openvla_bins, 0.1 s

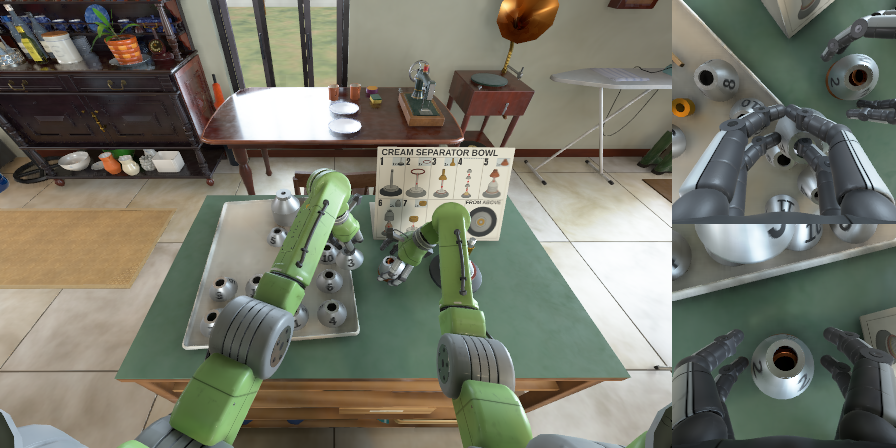R 153 119 818, -45 51 74, 18 -76 63, 89, tips 18 -53 147, 18 52 147, -18 53 147, -18 -53 147. L 29 57 783, 18 51 84, 76 47 -45, 0, tips 18 8 146, 18 -5 146, -18 -10 146, -18 6 146. Base. Camera 706, 0 -70 -72

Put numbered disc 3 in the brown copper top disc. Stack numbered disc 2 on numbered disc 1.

129 128 129 124 126 130 181 128 128 128 128 128 128 128 128 128 128 128 128 128 128 128 128 128 128 0 128 128 128 128 128 128 128 128 128 128 128 128 128 128 128
